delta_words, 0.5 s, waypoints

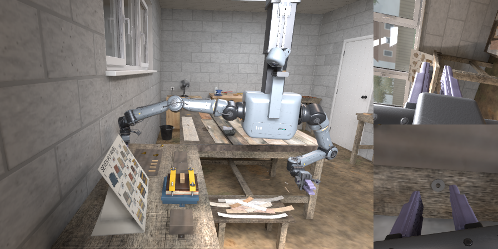R -391 541 1397, 0 100 0, 28 0 -96, 41. L 649 576 1017, -13 1 -99, -1 100 1, 20. Base. Camera 597, 1 24 97, 100 -3 0

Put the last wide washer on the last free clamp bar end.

R down 45 near 4 L down 1 B500500500
